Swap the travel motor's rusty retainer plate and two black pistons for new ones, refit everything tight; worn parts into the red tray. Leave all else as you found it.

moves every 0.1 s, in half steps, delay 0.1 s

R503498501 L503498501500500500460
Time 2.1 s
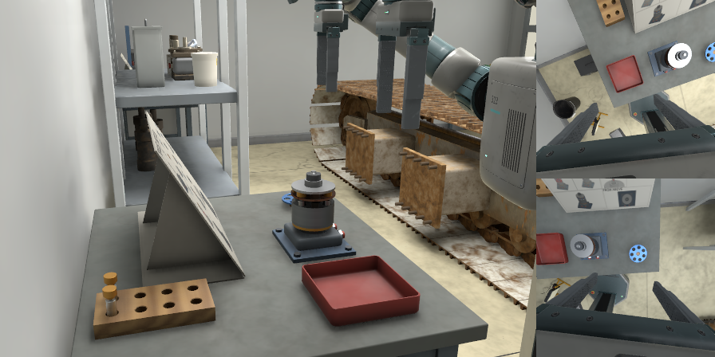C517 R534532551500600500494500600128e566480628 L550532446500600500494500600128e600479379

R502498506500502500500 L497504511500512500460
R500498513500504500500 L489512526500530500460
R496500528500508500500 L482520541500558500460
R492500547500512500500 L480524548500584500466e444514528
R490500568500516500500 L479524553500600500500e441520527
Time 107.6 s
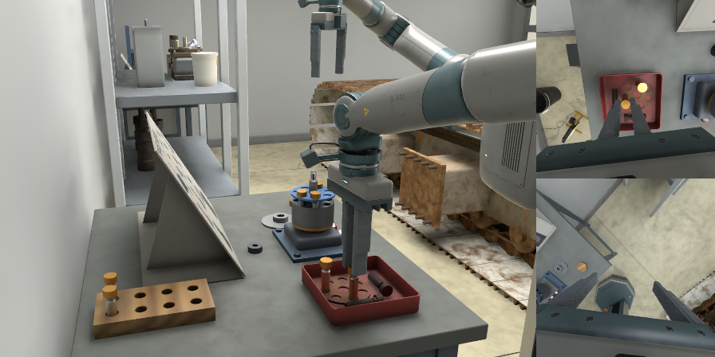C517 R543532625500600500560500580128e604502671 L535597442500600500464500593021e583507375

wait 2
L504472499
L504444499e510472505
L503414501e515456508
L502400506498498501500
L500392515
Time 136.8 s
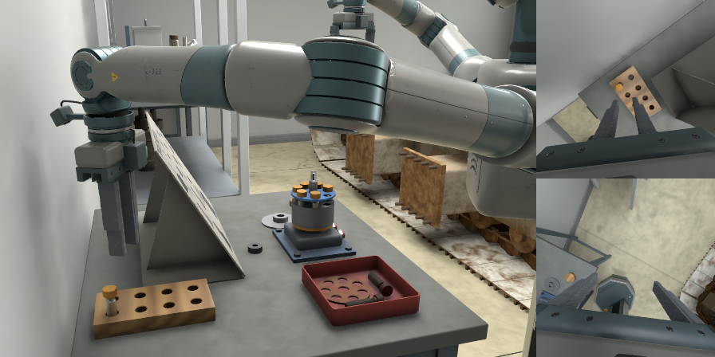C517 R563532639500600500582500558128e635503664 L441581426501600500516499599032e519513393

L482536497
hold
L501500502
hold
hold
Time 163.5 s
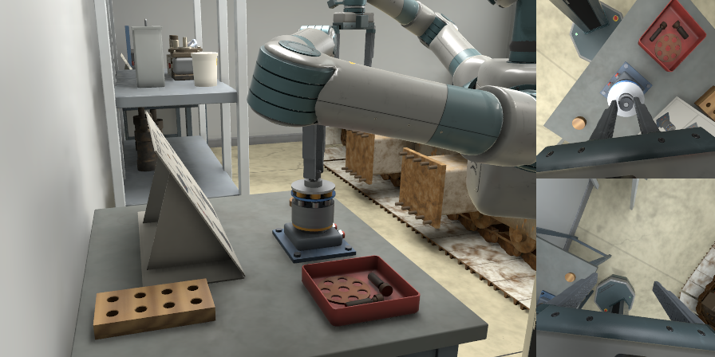C517 R563532640500600500582500558128e635502664 L523572503500600500467500406038e507514420

L503498497501366502500e510468497
L503498497501366502500
L501498497500364500500e511464496
L501500497502364499500
L499498498502364499500
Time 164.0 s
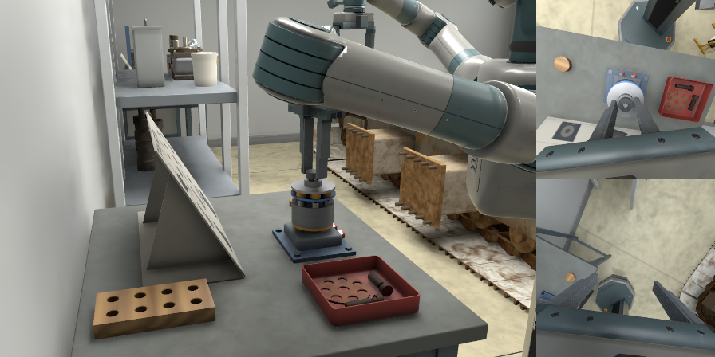C517 R563532639500600500582500558128e635502664 L523572503500600500564500423038e510507419

L501498497500366500500e512466498
L501498497500366500500
L503498497500366500500
L503498497500366500500e513466502
L501498497500366500500
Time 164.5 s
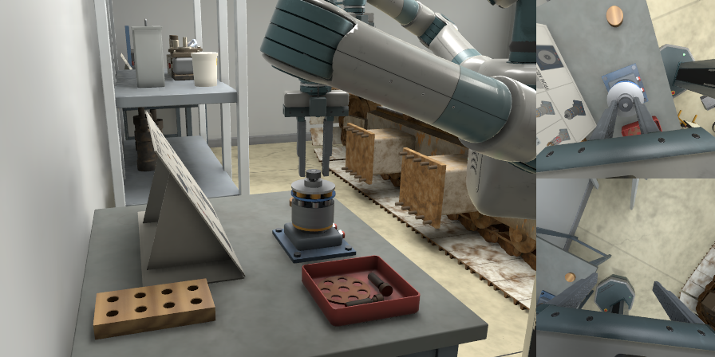C517 R563532640500600500582500558128e635502664 L523572503500600500599500516038e512499419

L501498497500366500500e516460505
L501500497500366500500
L501498497500366500500
L501498497500364500500e520458504
L501498497500364500500
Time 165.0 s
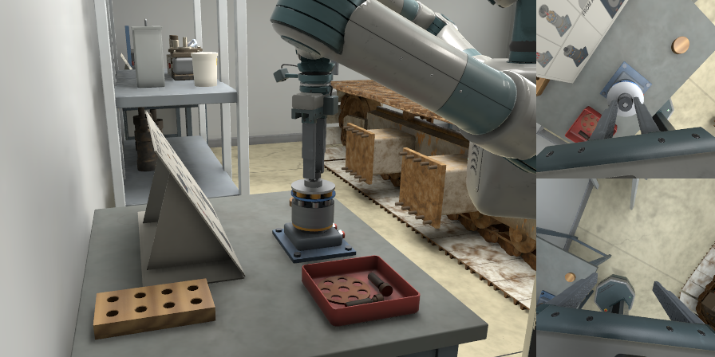C517 R563532640500600500582500558128e635502664 L523572503500600499537500593038e516491420

L501498497501366502500
L503498497501366502500e524458509
L503498497500366500500
L501498497500372500500e525456513
L501498497502410499500
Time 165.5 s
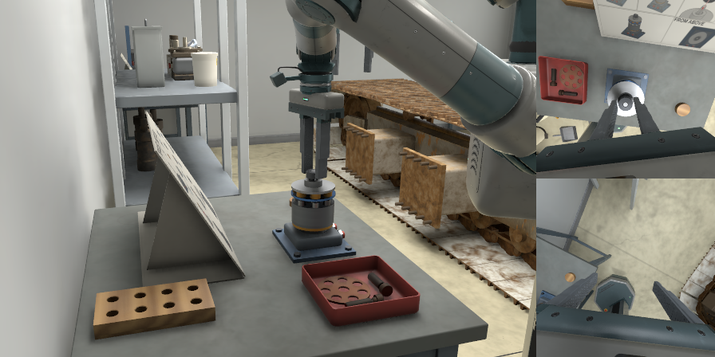C517 R563532640500600500582500558128e635502664 L523572503500600499439501579038e522481422

hold
hold
hold
hold
L501500497500500500482
hold
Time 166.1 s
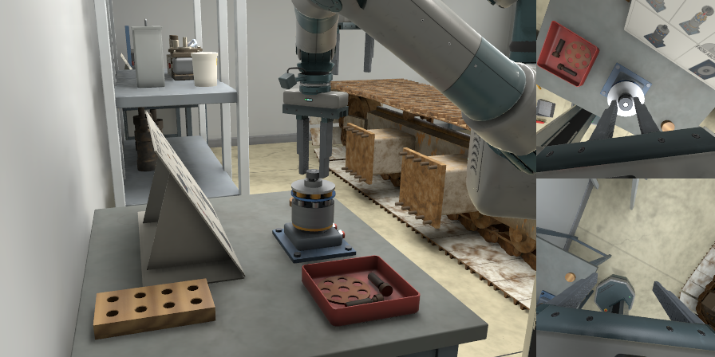C517 R563532639500600500582500558128e635502664 L523572503500600500419500558038e524477422

hold
hold
L501498497500508500500
L501500497500546500500
L501500497500590500500e480532496
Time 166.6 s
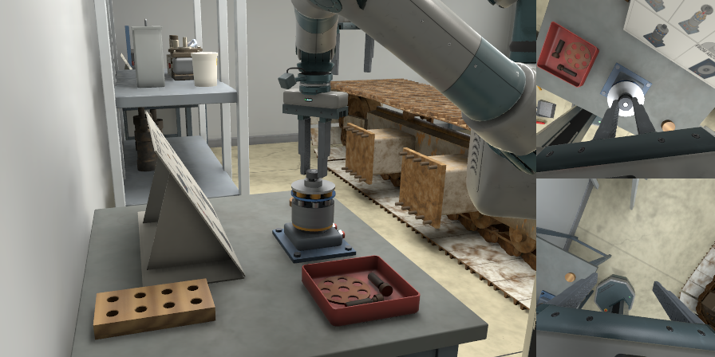C517 R563532640500600500582500558128e635502664 L523572503501600500421500561030e524477422

L501500497500622500500
L501500497500634500500
L501500497500636500500e472548492
L501500497500636500500
L502500499500636500500
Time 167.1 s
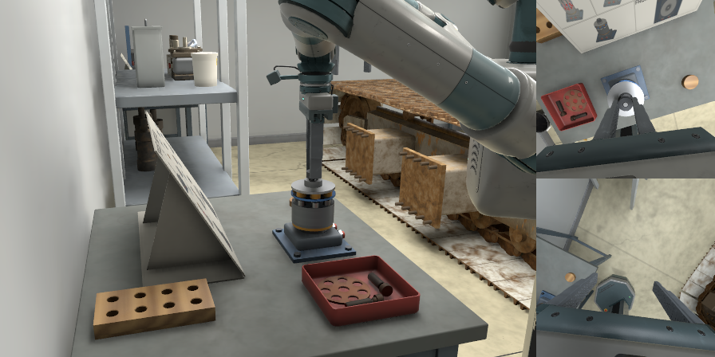C517 R563532639500600500582500558128e635502664 L523572503500600500501500600030e519485420

L502500499500636500500e478542496
L502500499500636500500
L502500499500636500500
L502500499500636500500e482540497
L502500499500636500500
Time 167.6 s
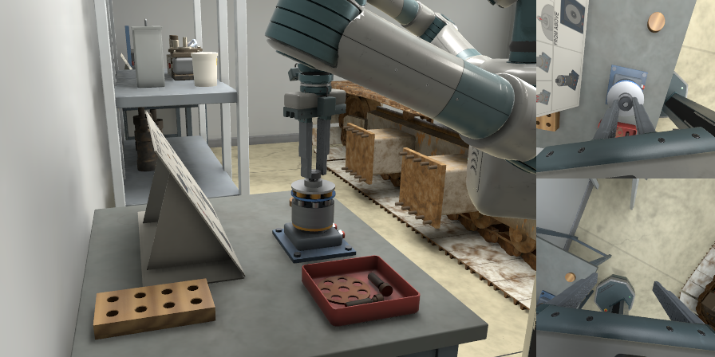C517 R563532639500600500582500558128e635502664 L523573503500600500587500549030e514495419

L502500499500636500500
L502500499502636499500e485538500
L502500499502636499500
L502500499502636499500
L502500499500636500500
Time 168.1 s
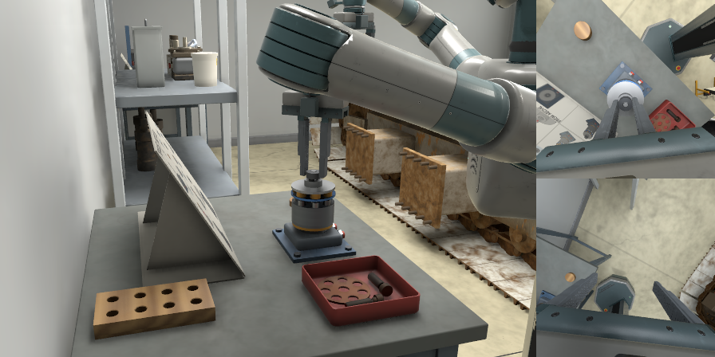C517 R563532639500600500582500558128e635502664 L523573503500600500586500449030e511503419

L502500499500636500500e487536504
L504500499499636498500
L504500499499636498500
L504500499499636498500e489534505
L504500499499636498500
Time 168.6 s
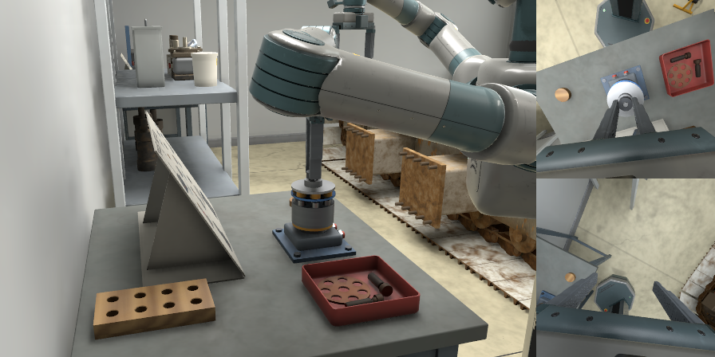C517 R563532640500600500582500558128e635502664 L523573503500600500500500400030e508511420

L504500499500636500500
L504500499500636500500e491532505
L504500499500636500500
L504500499499628498500
L503500497499590498500
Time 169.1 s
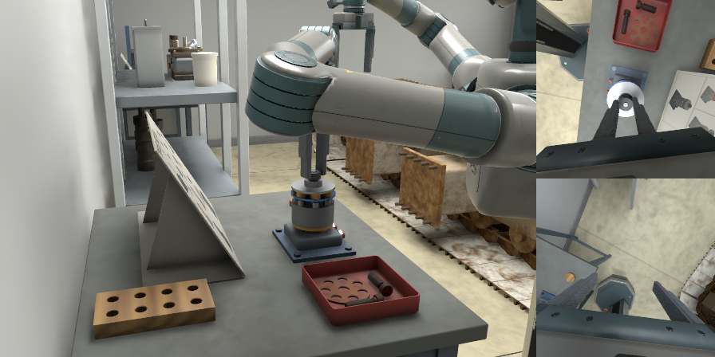C517 R563532640500600500582500558128e635502664 L523573503500600500414500450030e506518421

L503500497500546500500
hold
hold
hold
L501500497500496500510
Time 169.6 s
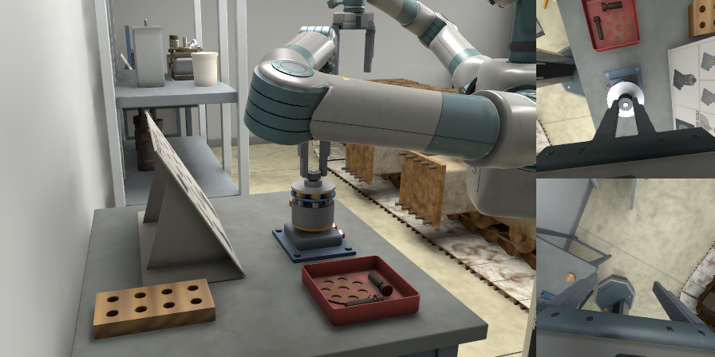C517 R563532640500600500582500558128e635502664 L523573503500600500403500477030e506521421

L501500497500486500507
L502498499500448500500
L502498499500408500500e505476496
L502498499500378500500
L501498497500368500500
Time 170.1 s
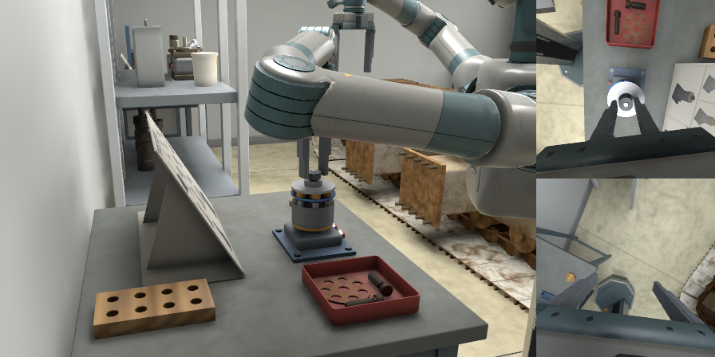C517 R563532640500600500582500558128e635502664 L523573503500600500417500444037e506519421

L501498497500366500500e508470493
L501498496501366502500
L501498496501364502500
L503498497500364500500e510468497
L501498497500364500500
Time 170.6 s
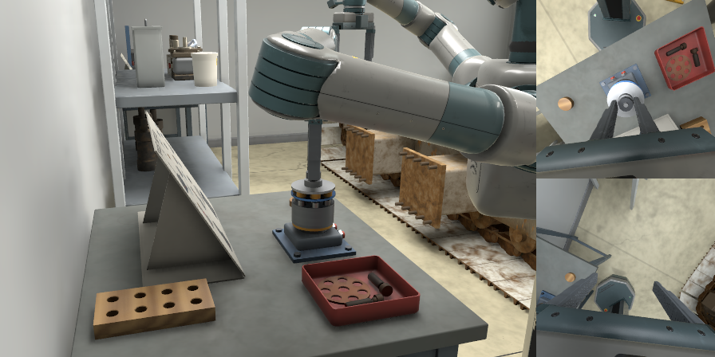C517 R563532640500600500582500558128e635502664 L523573503500600500506500400037e508512420

L501498497500366500500
L501498497501366502500e511466496
L501498497501366502500
L501498497500364500500
L501498497502364499500e513466500
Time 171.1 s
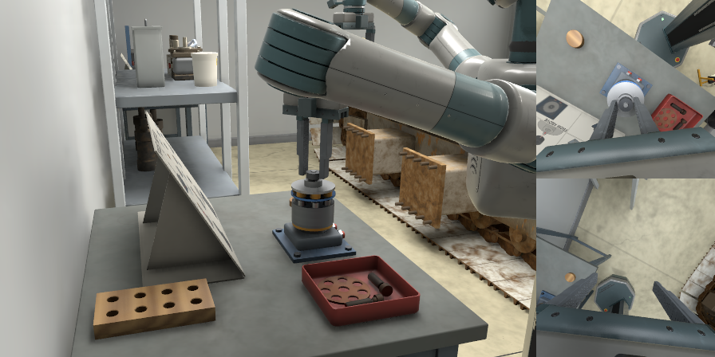C517 R563532640500600500582500558128e635502664 L523573503500600500589500454037e510504419

L501498497500364500500
L501498497500366500500
L503498497500366500500e516464503
L501498497500366500500
L501498497500364500500
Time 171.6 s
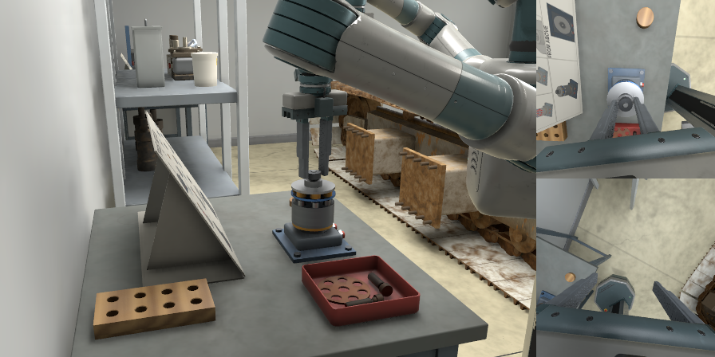C517 R563532640500600500582500558128e635502664 L523573503500600500585500553037e513497419

L501498497501364502500e518460505
L501500497501366502500
L504498499500366500500e521456508
L504498499502366499500
L501498497500364500500
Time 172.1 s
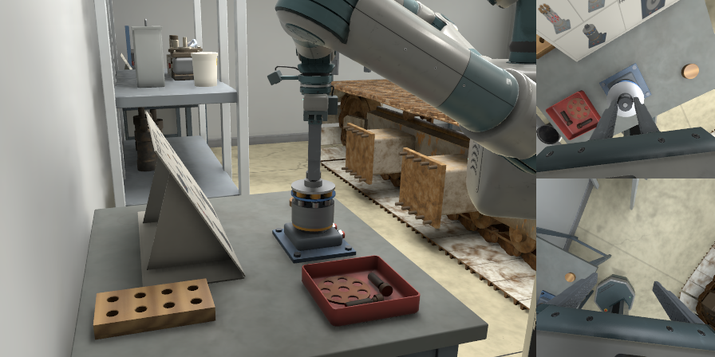C517 R563532640500600500582500558128e635502664 L523573503500600499497501600037e518487420

L501498497500364500500e523456514
L501498497500372500500
L501498497501412502500
L501498497501456502500
hold
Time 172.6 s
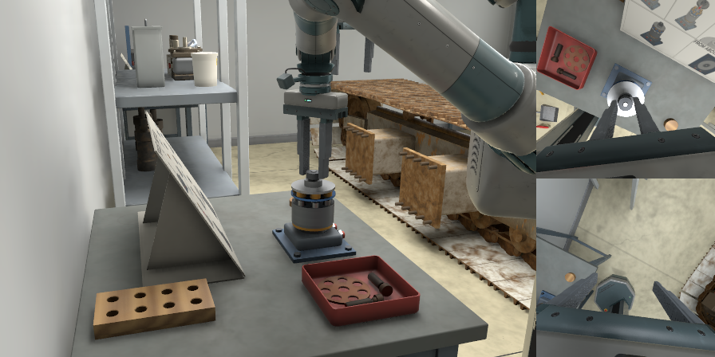C517 R563532640500600500582500558128e635502664 L523573503500600499421501561037e523478423

hold
hold
L501498497502500499482
hold
hold
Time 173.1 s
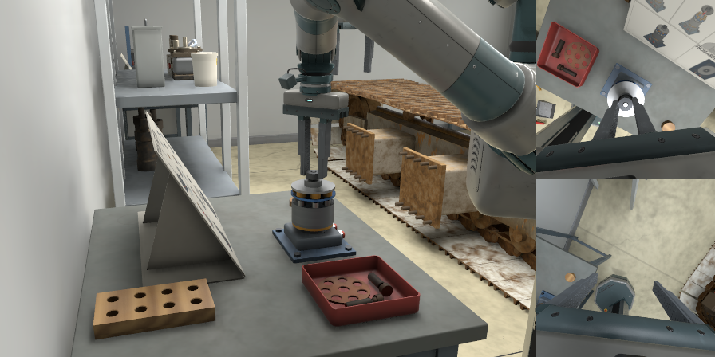C517 R563532640500600500582500558128e635502664 L523573503500600500419500559031e523477423

L501500497500500500500
L501500497500508500500
L501500497500546500500
L501500497500590500500e481532493
L501500497500622500500
L501500497500634500500
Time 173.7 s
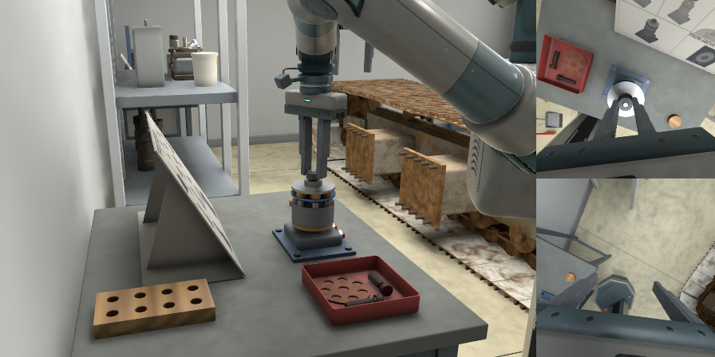C517 R563532640500600500582500558128e635502664 L523573503500600500435500576031e522480422

L501500497500636500500e472546492
L501500497500636500500
L502500499500636500500
L502500499500636500500e479544498
L500500500500636500500
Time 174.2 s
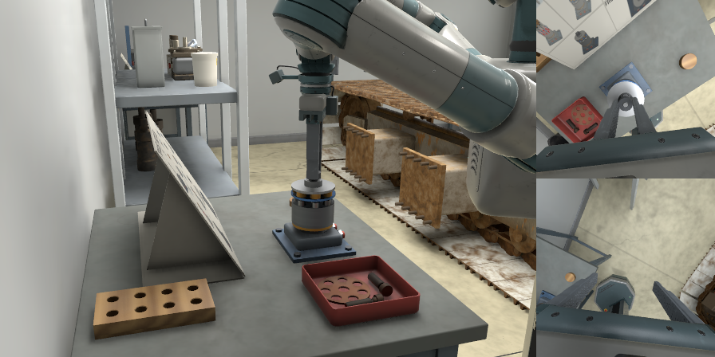C517 R563532639500600500582500558128e635502664 L523573503500600500533500595031e516490420

L500500500500636500500e483540499
L502500499500636500500
L502500499500636500500
L502500499500636500500e484538501
L502500499500636500500
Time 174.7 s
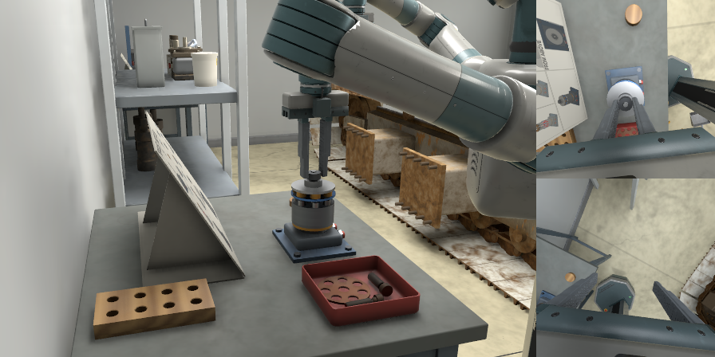C517 R563532639500600500582500558128e635503664 L523573503500600500598500519031e513499419

L502500499500636500500
L502500499500638500500e486538502
L503500501500638500500
L503500501499636498500
L502500499499636498500e489534504
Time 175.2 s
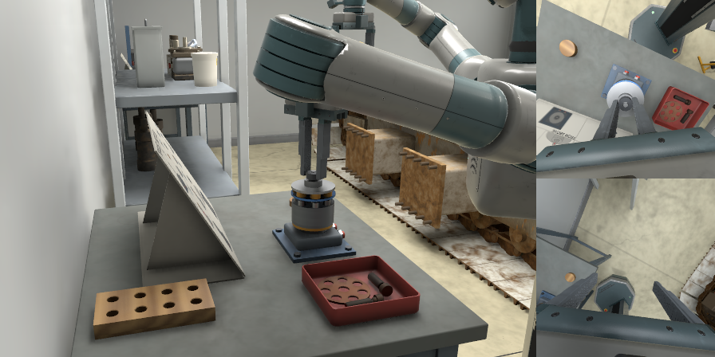C517 R563532639500600500582500558128e635502664 L523573503499600500566500425031e510507419

L504500499499636498500
L504500499499636498500
L504500499499636498500e489536505
L504500499499636498500
L504500499500636500500e491532505
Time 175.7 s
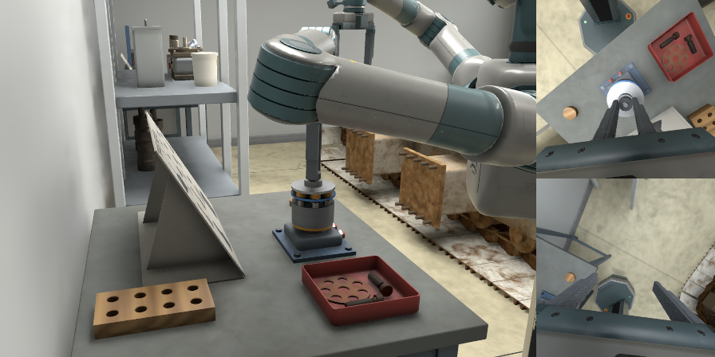C517 R563532640500600500582500558128e635502664 L523573503500600500468500405031e507514420

L504500499500636500500
L504500499500630500500
L503500497500590500500
L501500497500546500500
hold
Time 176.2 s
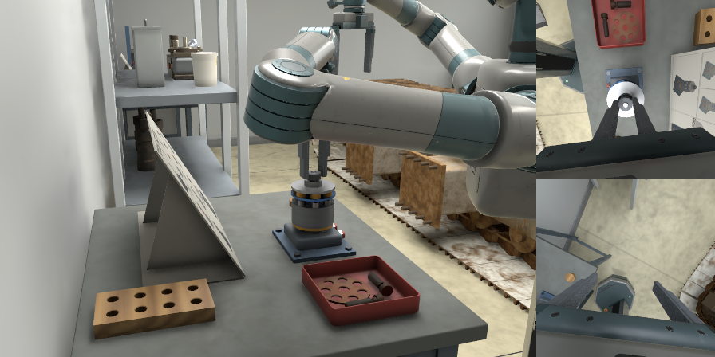C517 R563532640500600500582500558128e635502664 L523573503500600500404500472031e506521421

hold
hold
hold
hold
L501500497500496500510
L501500497500486500507
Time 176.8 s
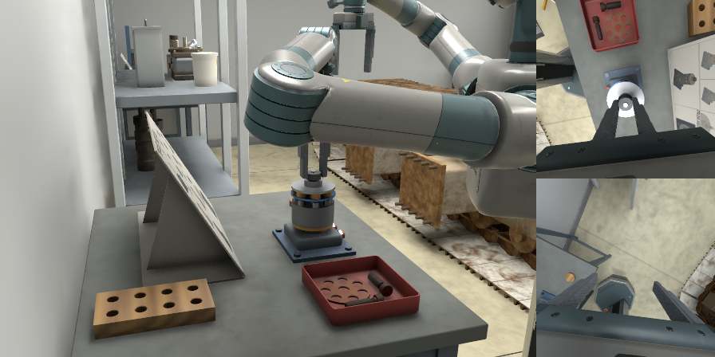C517 R563532640500600500582500558128e635502664 L523573503500600500402500478031e505521421

L501498497500448500500e503484497
L503498497500408500500
L504498499500378500500
L503498497500368500500e508468493
L501498497500366500500
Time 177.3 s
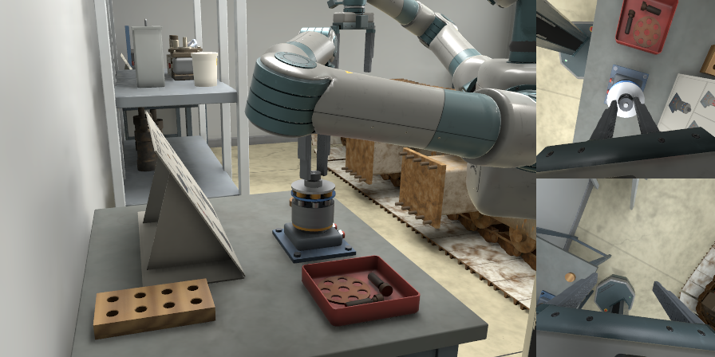C517 R563532640500600500582500558128e635502664 L523573503500600500429500429038e506518421

L499496498501364502500
L501498497501364502500
L501498497501364502500e509468495
L501498497502366499500
L501498497502366499500
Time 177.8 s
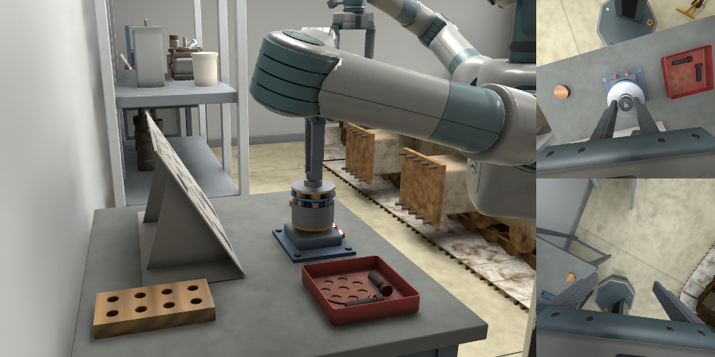C517 R563532640500600500582500558128e635502664 L523573503500600500525500403038e508511420

L501498497500364500500e510468499
L501498497500364500500
L501498497500364500500e513462500
L503500497500364500500
L503498497500364500500
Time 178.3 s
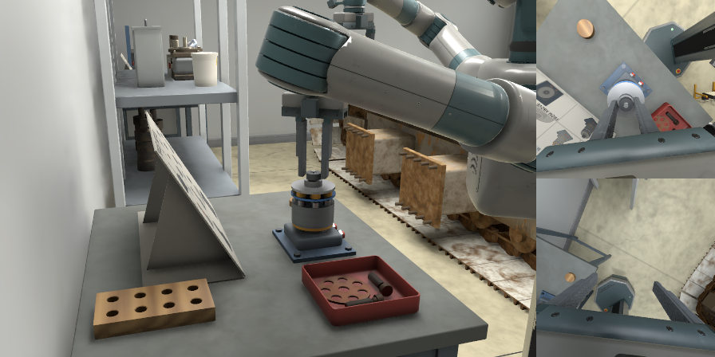C517 R563532640500600500582500558128e635502664 L523573503500600500596500473038e511504419

L501498497500366500500e515462502
L501498497500366500500
L501498497500366500500
L501498497500364500500
L501498497500364500500e516462505
